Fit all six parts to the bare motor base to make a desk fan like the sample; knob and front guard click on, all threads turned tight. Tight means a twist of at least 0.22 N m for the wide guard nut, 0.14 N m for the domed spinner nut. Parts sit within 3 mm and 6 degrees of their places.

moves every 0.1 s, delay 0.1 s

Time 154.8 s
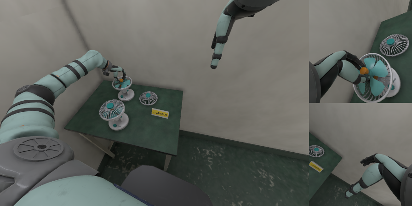C550 R535531314500600500539500592080t513490603i518589604m503590605e588486248 L442609395499600499436499423026t515481604i518442605m503442605e396562313

L502498500501451500500t498500500
L501498500500451500500t498500500i500499500m500499500
L500498500501451500500
L499497499501450501500
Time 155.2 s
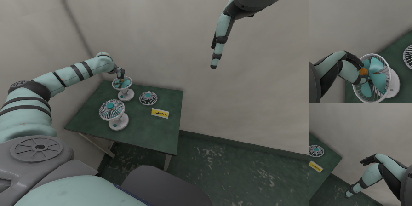C550 R535531314500600500539500592080t513490603i518589604m503590605e587486248 L442610395500600499506499400028t514481604i518440605m503441605e397559314

L500497499500450501500
L500498499500451501500
L501498499499451501500
L501498498499454501500
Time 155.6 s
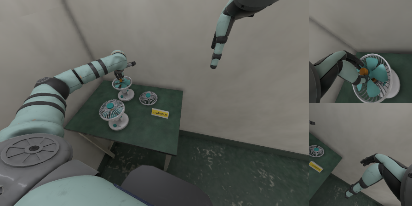C550 R535531314500600500539500592080t513490603i518589604m503590605e587486248 L442609396501600500573499432029t513482604i518440605m503440605e409562322

L501498498499472502500
L501497498
L500497497500499501500
hold
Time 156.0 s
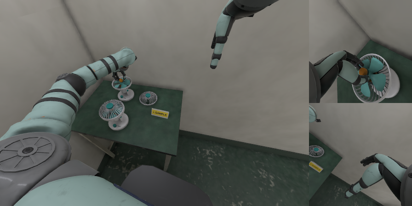C550 R535531314500600500539500592080t513490603i518589604m503590605e587486248 L441609396500600500595500469029t513482604i518440605m503440605e420563327

hold
Lt500498500i500502500m500502500
Lt500496500i500504500m500504500
Li500504500
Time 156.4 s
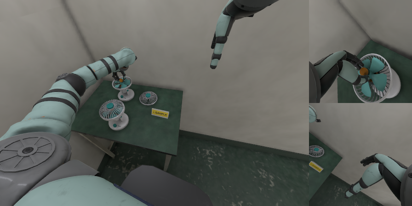C550 R535531314500600500539500592080t513490603i518589604m503590605e587486248 L442609396500600500595500470028t513481604i518440605m503440605e420563327

Lt499496500i500504500m500504500
Lt499497500i500505500m500504500
Lt500497500m500504500
Lt500501500m500499500
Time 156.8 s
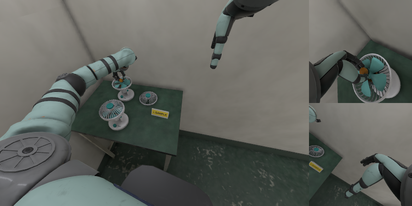C550 R535531314500600500539500592080t513490603i518589604m503590605e587486248 L442609396500600500595500469019t513477604i518445605m503445605e420563327

Lt500494499i500503499m500501500
Lt501486496i499507497m500503498
Lt501483495i499509497m500505498
L501498498500502500500t501488497i499507498m500504499
L501499498500511500500t501488497i500508498m501504499
L500499498500523500500
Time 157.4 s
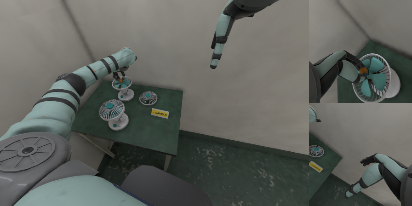C550 R535531314500600500539500592080t513490603i518589604m503590605e587486248 L442609396500600500595500468017t513475604i517446605m503446605e420563327

L500500498500536499500t501488496i500510497m501505498
L501500499500547499500t500485495
L501500499500551500500t501484494i499511496m500506498e464493479
L501500498500552500500t501482494i499512496
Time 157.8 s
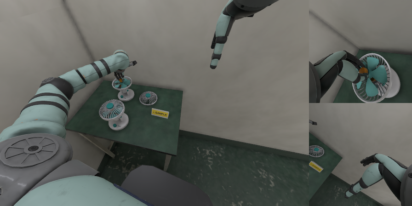C550 R535531314500600500539500592080t513490603i518589604m503590605e587486248 L442610396500600500566500425016t513476604i518447605m504446605e408563321

L501500498500552499500i499511496
L501500498500552499500
L500499498500552499500
L500499499500552499500
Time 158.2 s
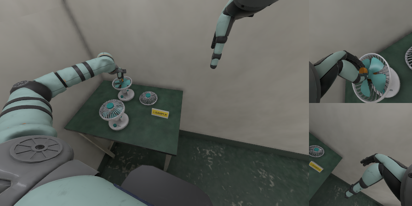C550 R535531314500600500539500592080t513490603i518589604m503590605e587486248 L442610395499600499493499400016t513475604i518447605m503446605e396559313

L500500499500551499500
L500499499500551499500
L500499500500552499500
L501500500500551499500
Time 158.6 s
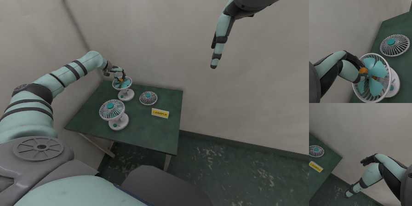C550 R535531314500600500539500592080t513490603i518589604m503590605e587486248 L442610395499600500424499435016t514475604i518447605m503447605e397563314

L501499499499542499500
L501499499499530500500
L502499499500517500500
L502499498t498482494
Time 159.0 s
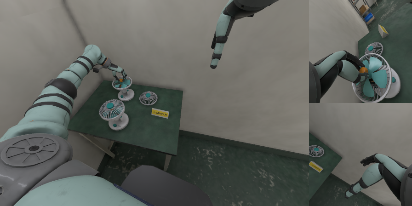C550 R535531314500600500539500592080t513490603i518589604m503590605e587486248 L442610395500600500400500492016t515475604i518447605m503447604e414564324

hold
hold
L502499499500498500500t498487496i499509498m500503499
L502498499500495500500t499495499i500503499m500501500
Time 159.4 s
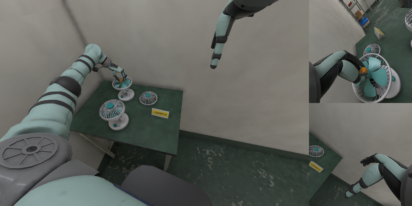C550 R535531314500600500539500592080t513490603i518589604m503590605e587486248 L442610395500600500400500497016t515476604i518447605m503447605e416564325

L501498499500491500500t500501500i500499500m500499500
L501498499500484500500t501501500m500499500
L501498499500470500500t501501500i500498500m500498500
L501498499500457500500t500501500i500498500m500497500
